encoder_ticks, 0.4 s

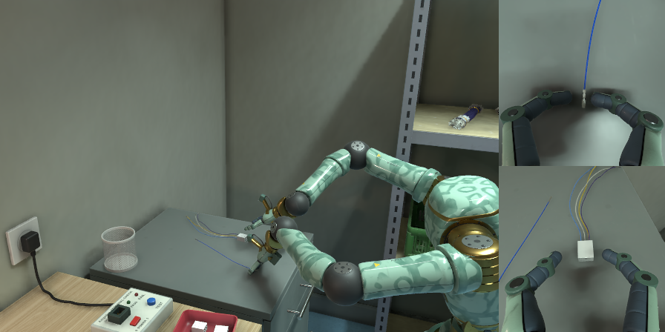R joints 123 30 -124 93 44 -61 -169, 615 -146 59, 79 -22 -57, -26 -96 0, 35, tips 0 -23 97, 0 23 96. L joints 94 19 -83 80 -121 69 -46, 579 1 0, 48 -17 -86, -33 -94 0, 14, tips 0 13 84, 0 -12 85. Torso joints 131. Camera 379 1049 689, 19 -92 -34, -98 -20 1
3449,2387,637,3107,2544,1357,125,35,0,-23,97,0,23,96,3122,2268,1102,2955,674,2832,1521,14,0,13,84,0,-12,85,131

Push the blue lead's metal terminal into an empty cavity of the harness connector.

3449,2387,637,3107,2544,1357,125,35,0,-24,96,0,23,96,3150,2251,1116,2925,728,2877,1489,14,0,13,85,0,-13,85,131
